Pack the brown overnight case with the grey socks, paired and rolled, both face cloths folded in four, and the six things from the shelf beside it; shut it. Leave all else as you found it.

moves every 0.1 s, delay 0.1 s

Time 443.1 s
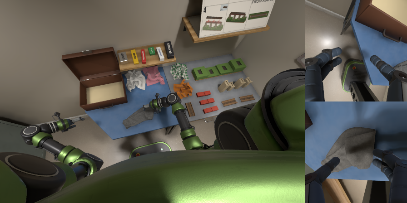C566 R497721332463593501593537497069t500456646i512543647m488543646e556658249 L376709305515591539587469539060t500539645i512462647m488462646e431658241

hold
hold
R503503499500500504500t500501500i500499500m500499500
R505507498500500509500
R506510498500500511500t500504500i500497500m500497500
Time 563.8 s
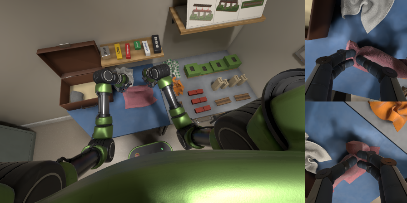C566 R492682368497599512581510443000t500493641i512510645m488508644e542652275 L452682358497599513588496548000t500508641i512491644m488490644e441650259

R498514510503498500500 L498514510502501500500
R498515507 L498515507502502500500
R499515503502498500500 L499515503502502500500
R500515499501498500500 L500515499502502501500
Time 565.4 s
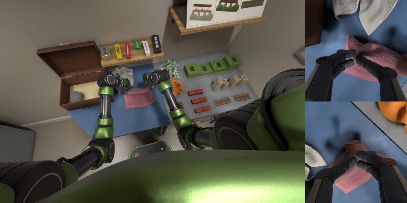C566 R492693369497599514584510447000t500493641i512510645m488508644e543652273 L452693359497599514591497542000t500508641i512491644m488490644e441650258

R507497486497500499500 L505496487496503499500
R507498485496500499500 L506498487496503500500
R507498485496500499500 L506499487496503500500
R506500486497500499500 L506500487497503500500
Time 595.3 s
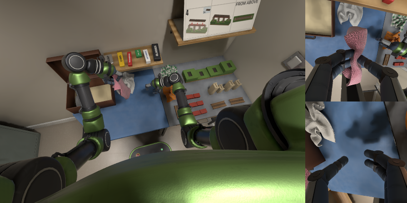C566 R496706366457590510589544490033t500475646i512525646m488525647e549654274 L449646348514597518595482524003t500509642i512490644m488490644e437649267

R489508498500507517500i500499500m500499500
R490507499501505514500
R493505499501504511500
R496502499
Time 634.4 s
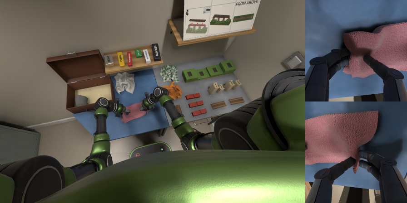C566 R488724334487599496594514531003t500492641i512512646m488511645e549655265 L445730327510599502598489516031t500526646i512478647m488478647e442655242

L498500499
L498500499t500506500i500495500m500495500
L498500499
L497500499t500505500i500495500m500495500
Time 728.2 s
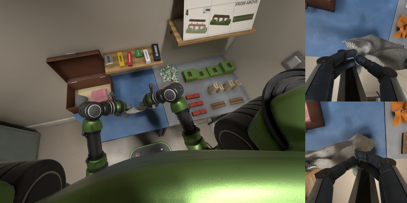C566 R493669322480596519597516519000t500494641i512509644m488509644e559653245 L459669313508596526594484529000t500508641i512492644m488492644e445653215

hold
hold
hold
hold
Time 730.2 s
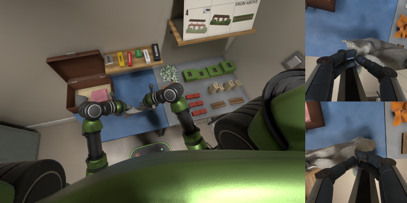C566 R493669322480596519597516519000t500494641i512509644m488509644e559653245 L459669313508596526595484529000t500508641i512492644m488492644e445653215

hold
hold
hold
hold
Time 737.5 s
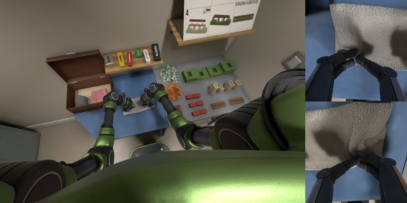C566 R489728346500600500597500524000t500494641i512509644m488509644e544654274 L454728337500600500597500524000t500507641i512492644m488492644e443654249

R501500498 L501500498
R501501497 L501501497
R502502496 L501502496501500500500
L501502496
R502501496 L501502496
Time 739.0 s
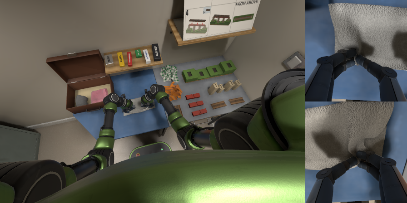C566 R490730344500600500597500524000t500494642i512509644m488509644e545654273 L454729335500600500597500524000t500507642i512492645m488492645e443654247

R503499500t500486503i500510502m500510502 L497500499t500513504m500490502
R503500500t500490501i500508501m500508501 L497500499t500513502i500490501m500492501
R503500500t500493501i500507501 L497500498t500510501i500492501
R503500500t500493501i500508501m500505501 Lt500511500i500491500m500496500
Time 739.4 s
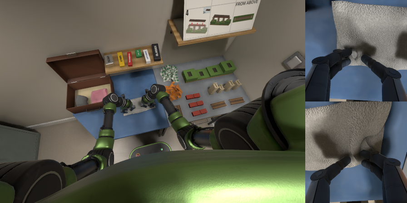C566 R491729344500600500597500524022t500479645i512518646m488519646e545654273 L453730335500600500597500524022t500521646i512482646m488481647e443654247

R504500500t500492500i500509500m500505500 L498500498t500509500i500491500m500496500
Rt500492500i500510500m500506500 L498499499t500508500i500491500m500496500
R503500500t500493500i500509500m500507500 L497499499t500508499i500495500m500494500
R503499500t500494500i500508500m500508500 L497499499t500505499i500499500
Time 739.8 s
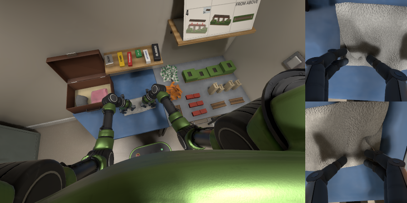C566 R492729345500600500597500524037t500471646i512526646m488524646e545654273 L452730335500600500597500524040t500531646i512472646m488476647e443654246

R504499500t500493500i500508500m500509500 L497500499t500505499i500499500m500495500
Ri500507500m500508500 L498500499t500503500
R503500500t500494500i500508500m500509500 L498500498t500504500i500497500m500495500
R503500500m500505500 L498499498
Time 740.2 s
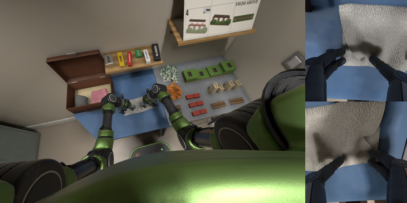C566 R493729345500600500597500524052t500464646i512534646m488532646e545654272 L451730334500600500597500524050t500537645i512470647m488471647e442654246

R503500500t500503499i500498500m500497500 L497499498t500501500
Rt500514498i500489499m500488499
Rt500524494i500480497m500481497 Lt500498501
Rt500527492i500477495m500478495 Lt500497501
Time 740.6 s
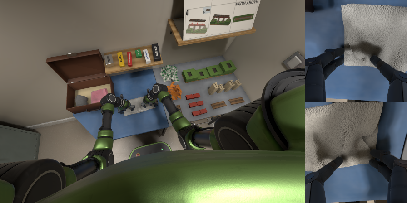C566 R494729345500600500597500524051t500466645i512535646m488533646e545654272 L450729334500600500597500524054t500539645i512467646m488467647e442654246

Rt500517495i500484497 Lt500497501
Rt500505500i500493499m500493499 Lt500497500
Rt500498504i500499502m500499502 Lt500497500
Rt500496504i500502502m500502503 Lt500497500
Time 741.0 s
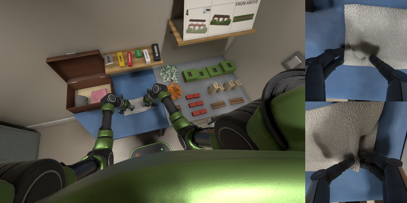C566 R494729345500600500597500524008t500488639i512515643m488513642e545654272 L450729334500600500597500524052t500537646i512467646m488467647e442654246

Rt500496503i500502502m500502502 Lt500497500
Rm500502502 Lt500497500
Rt500498501i500501501
Rt500498501i500501501 Lt500498499
Rt500498501m500501501
Lt500500499
R501497499500500501500 L500498499
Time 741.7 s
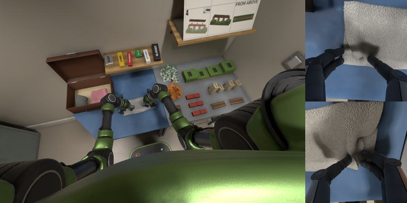C566 R494729345500600500597500524018t500482644i512518646m488516646e545654272 L450729334500600500597500524048t500532645i512467646m488467647e442654246

R501489499500500502500 L499490500
R502480500500500504500 L499483500t500501500
R505471501499501508500m500501500 L498479500t500501501
R508465502499503511500t500499501 L497481501
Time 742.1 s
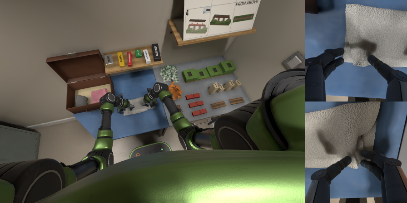C566 R494725345497600500597503524018t500482645i512518646m488516646e546654271 L450726334500600500597500524049t500533645i512467646m488467647e442654245

R515461505498506513500t500495501i500504501m500505500 L497484502
R522460508498508515500t500489501i500510501m500512501 L497487504
R530461511498509516500t500486500i500513500m500515500 L497489505500500499500
R538463514498509516500t500497500i500503500m500504500 L497491506t500501500i500499500m500499500
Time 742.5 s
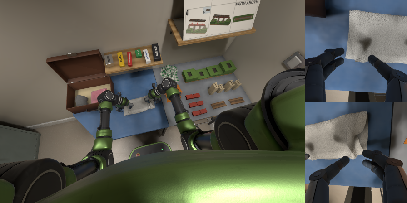C566 R499712347481598498597519517031t500475646i512524647m488523647e548655268 L448721335500600500597500524050t500534646i512467646m488467647e442654246

R546466518498508516500t500494500i500506500m500506500 L497493507
R553470520498508515500t500497500m500504500 L497495507
R557476522499508515500 L497496508
R558481522499508513500i500502500m500502500 L497497508
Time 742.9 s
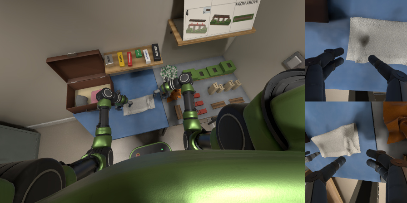C566 R514701354462593499592538506045t500468646i512530647m488530647e550655268 L447719338501600500597499524051t500535646i512467646m488467647e442654248

R552487520499506511500 L497498508
R542492516499505508500 L498499506500500499500
R525496509
R511498504
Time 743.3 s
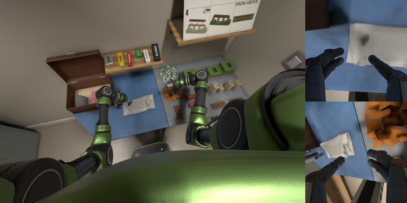C565 R531697356450587502587550499047t500467646i512531647m488532647e553655270 L447719336501600500597499523051t500535646i512467646m488467647e440654246

R502499500500500500500
hold
hold
R500499499 L500500499t500499500i500501500m500501500
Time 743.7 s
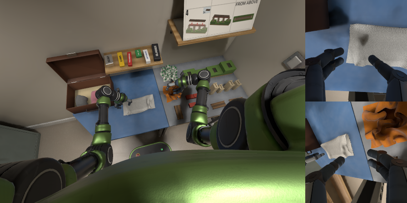C566 R533696361450587501587550499047t500467646i512531647m488532647e555654277 L446718341502600500597498524051t500535646i512467646m488467647e441653251

L499505500
L498511500i500500501
L497515500501500499500t500496499i500503500m500503500
L497517500t500498500i500502500m500502500
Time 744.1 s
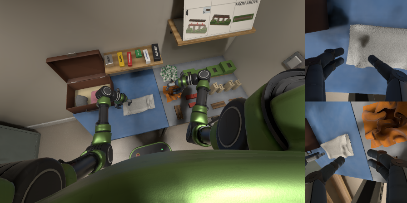C565 R533697356450587502587550498047t500467646i512531647m488532647e554654271 L446721337502600500597498523050t500534646i512467647m488467647e440654247

L498517500t500495499i500504499m500504499
L499517500501500499500t500500501i500501500m500501500
L500517499t500501500
L500516499i500499500m500499500
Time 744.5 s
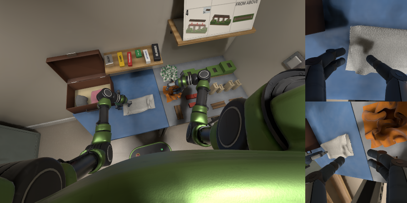C566 R533696361450587501587550499047t500467646i512531647m488532647e555654277 L445727341503600501597497524044t500531646i512470646m488470646e440653253

L500511499t500501500
hold
hold
hold
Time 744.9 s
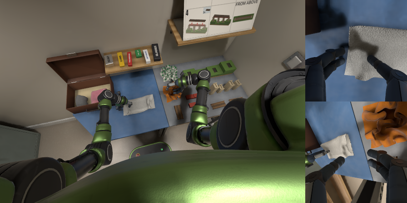C566 R533696361450587501587550499047t500467646i512531647m488532647e555654277 L446730341503600501597496524046t500532646i512469646m488469646e440653254

hold
hold
L500501499
L500502499
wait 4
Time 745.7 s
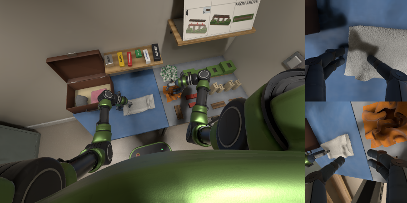C566 R533696361450587501587550499047t500467646i512531647m488532647e555654277 L446731341504600501597496524046t500532645i512469646m488469646e440653254

L500502499
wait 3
L500501499t500498500i500501500m500501500
L501501499t500493498i500505499m500505499
L502501499t500499500i500501500m500501500
L502501499t500490498i500507499m500507499
L502501499t500499501i500502501m500502501
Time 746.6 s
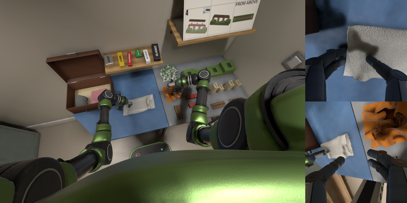C566 R533696361450587501587550499047t500467646i512531647m488532647e555654277 L446731342504600502597496524040t500529644i512472646m488472646e440653254

L502501499t500494499i500505499m500505499
L502501500t500484495i500513497m500513497
L503501500t500474490i500521493m500521493
Lt500476490i500520494m500520494
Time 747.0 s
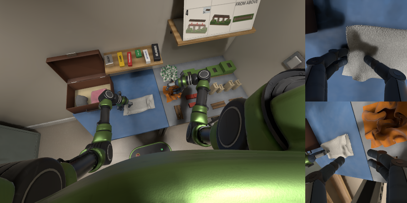C566 R533696361450587501587550499047t500467646i512531647m488532647e555654277 L447731342504600502597496524028t500522643i512477645m488477645e440653254

L502500500t500484493i500515495m500515495
L502500500t500488496i500512497m500512497
L503501499t500490497i500510497m500510497
L503501499t500486495i500513496m500513496
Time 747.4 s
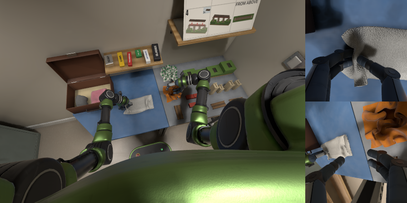C566 R533696361450587501587550499047t500467646i512531647m488532647e555654277 L448731342503600501597496524006t500510640i512487643m488487643e440653254

L503501499m500514495
L503501499t500484492i500516494m500516494
L503501500t500483491m500517493
L503501500i500517493
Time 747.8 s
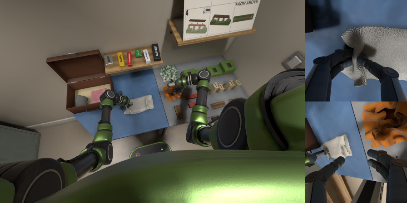C566 R533696361450587501587550499047t500467646i512531647m488532647e555654277 L448731342503600502597496524005t500509641i512487644m488487644e441653254

L503502499
L503502499
Lm500517493
L502501499
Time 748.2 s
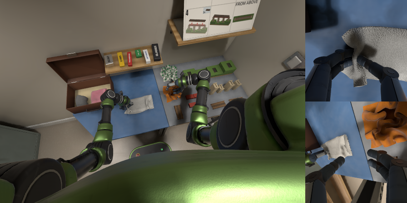C566 R533696361450587501587550499047t500467646i512531647m488532647e555654277 L449731343503600502597496524005t500509641i512488644m488487644e441653255

hold
hold
hold
L500502498
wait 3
R493501497500499500500t500501500
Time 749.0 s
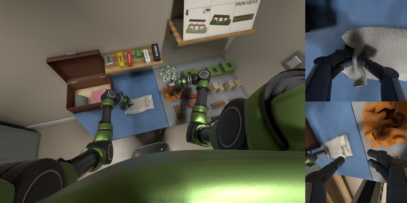C566 R533696361450587501587550499047t500467646i512531647m488532647e555654277 L450731343503600502597496524005t500509641i512488644m488487645e441653255

R485503495500498499500i500499500m500499500
R474505492500497499500
R467508491500496498500t500501500
R462511489500495498500t500501500i500499500m500499500
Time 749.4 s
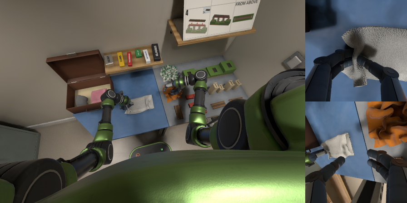C565 R527698355451587500587549500046t500468646i512531647m488531647e553655270 L450732338503600502597496524005t500509641i512488644m488487645e440653250

R460514488500495497500
R459516487500495497500t500505499i500497499m500496499
R460518487500494497500t500501500i500499500m500499500
R461520487500494498500t500504499i500497499m500497499
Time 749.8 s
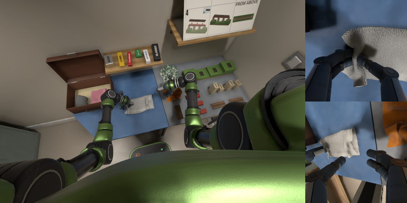C566 R513703356454589497589546506042t500470645i512529646m488529646e551654273 L450731343503600502597496524005t500509641i512488644m488487645e441653255

R462521487500494498500t500500501i500501500m500501500
R463522487501495498500t500504500i500498500m500497500
R464523487501495497500t500501500
R463525487501495497500t500505499i500496500m500496500
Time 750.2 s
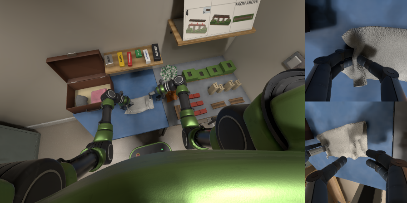C566 R501710352457590494589543512038t500473646i512528646m488528646e549654273 L450731343503600502597496524005t500509641i512488644m488487645e441653255

R463527487501495496500t500501500i500498500m500498500
R469529488501496496500t500503500
R478530491501497497500t500499500i500499500
R488527495t500499500
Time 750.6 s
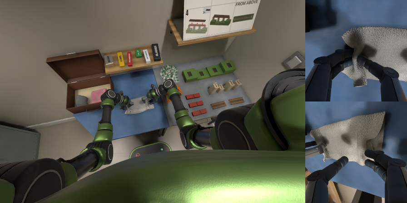C566 R489720348462592492590539518033t500475645i512526646m488525646e547654274 L450731343503600502597496524005t500509641i512488644m488487645e441653255

R495522498
R499514498
R501507499500500500500
hold
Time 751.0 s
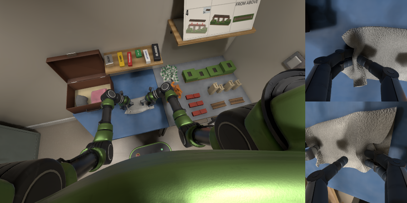C566 R487727347463592492590538519034t500474645i512525646m488525646e546654276 L450731343503600502597496524005t500509641i512488644m488487645e441653255

hold
hold
R506500500i500501501
R512501500
R518500501m500501501
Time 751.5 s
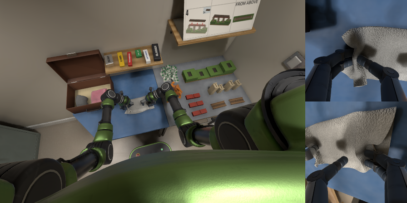C566 R488728347463592492591538519033t500474645i512525646m488525646e546654276 L450731343503600502597496524005t500509641i512488644m488487645e441653255

R521498502
R521489503500501501500
R520481504500503502500t500499500i500503500m500502500
R520475506500504502500i500502500m500502500
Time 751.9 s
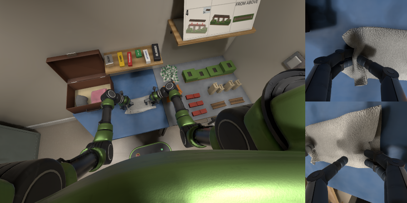C566 R495726348462592492590539518034t500474645i512525647m488525647e548654275 L450731343503600502597496524005t500509641i512488644m488487645e441653255

R521475508500504502500
R522476509500504503500t500499500
R523477510499504503500t500499500i500501500m500501500
R525479510499504503500
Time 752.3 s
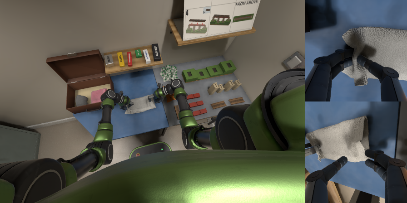C566 R502717351459591494590542514036t500473645i512526647m488526647e549654273 L450731343503600502597496524005t500509641i512488644m488487645e441653255

R526479511499504503500t500499500m500501500
R526480511500504503500t500499500
R527480511500504502500t500498500i500501500m500501500
R527481509500504502500
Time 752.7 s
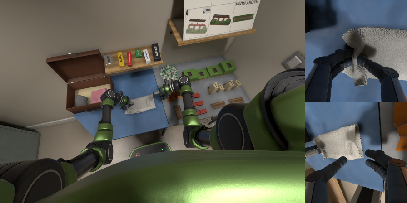C566 R511710355455589496589545509038t500472645i512527647m488527647e550654274 L450731343503600502597496524005t500509641i512488644m488487645e441653255

R527480508500503502500t500498500i500502500m500502500
R527481507500504502500
R527481507500504502500t500498500i500502500m500502500
R528482507500504502500
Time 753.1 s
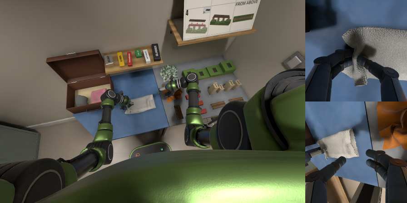C566 R520704358453588498588547505042t500470645i512529647m488529647e552654275 L450731343503600502597496524005t500509641i512488644m488487645e441653255

R528482507500504501500t500498500i500502500m500502500
R527483506500504501500
R525485505500503501500i500502500m500502500
R521488504500503501500
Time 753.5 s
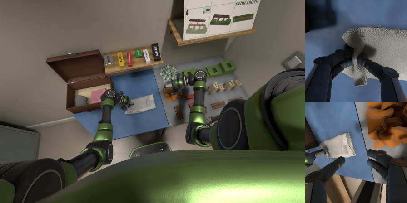C566 R529698361451587500587549501045t500468645i512531647m488530647e554654276 L450731343503600502597496524005t500509641i512488644m488487645e441653255

R516491503
R509494501
hold
hold
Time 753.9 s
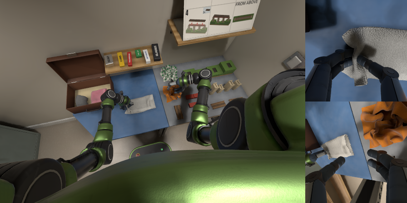C566 R534695362450587501587550499047t500468645i512531647m488531647e555653278 L450731343503600502597496524005t500509641i512488644m488487645e441653255

R500499499
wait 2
L501495499
L502489499501500501500
L505482500501501502500
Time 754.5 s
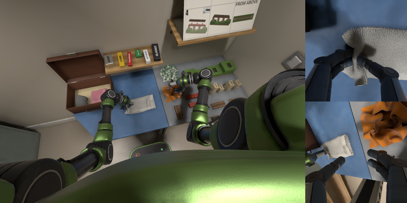C566 R535695362450587501587550499047t500468645i512531647m488531647e555653278 L450730343503600501597496524005t500509641i512488644m488488645e441653255

L507476500502500503500
L511472502502500504500t500482491
L514472502503500504500
L519473504502500504500
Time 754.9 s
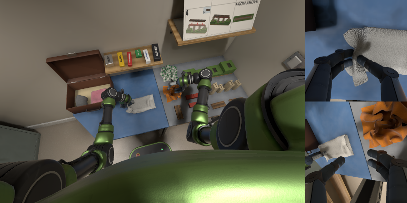C566 R535695362450587501587550499047t500468645i512531647m488531647e555653277 L453723343499600504597500524005t500509641i512488644m488488645e442653252

L524475505502500504500m500517493
L528478507501500505500i500517493
L530482507501500505500
L532489507500500505500m500518492
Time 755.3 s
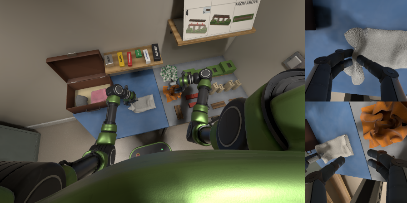C566 R535695362450587501587550499047t500468645i512531647m488531647e555653278 L461714345494600506597505524005t500509641i512488645m488488645e444653251

L532496507499500504500
L533501508499500504500
L533504508498500504500i500518492
L533507507498500504500
